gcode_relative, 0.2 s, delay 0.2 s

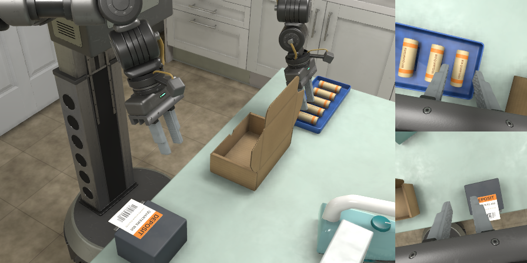R 569 -365 274, 34 2 -94, 7 -100 0, 30. L 613 206 72, 34 2 -94, 6 -100 0, 40. Base. Camera 1031 -893 863, -47 62 -62, 80 60 0

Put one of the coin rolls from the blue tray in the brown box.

T2 G91 G1 X-0.2 Y0.1 Z-17.3
